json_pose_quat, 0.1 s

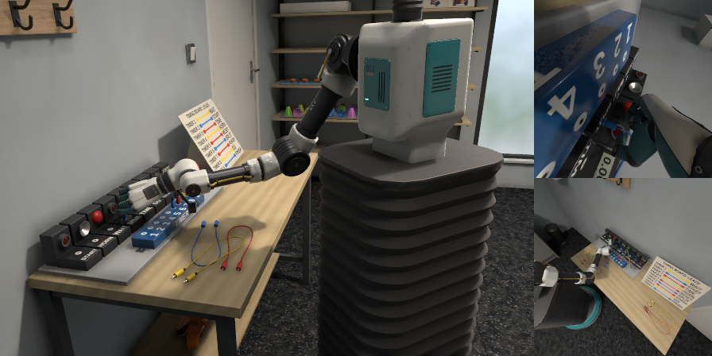R 599 -500 801, 57 -71 -41, 77 63 -3, 12, tips 17 28 107, 17 66 108, 7 43 74, -10 40 65, -21 40 58. Base. Camera 710 749 1307, -40 -85 -34, -90 44 -3
{"arm": {"position": [0.599, -0.500, 0.801], "rotation": [0.484, 0.352, 0.763, -0.245], "gripper": 0.012, "thumb": [0.017, 0.028, 0.107], "index": [0.017, 0.066, 0.108], "middle": [0.007, 0.043, 0.074], "ring": [-0.010, 0.040, 0.065], "little": [-0.021, 0.040, 0.058]}, "base": [0.000, 0.000, 0.000]}

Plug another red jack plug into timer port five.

{"arm": {"position": [0.594, -0.494, 0.817], "rotation": [0.484, 0.352, 0.762, -0.245], "index": [0.018, 0.066, 0.107], "ring": [-0.010, 0.040, 0.067], "little": [-0.022, 0.040, 0.059]}}
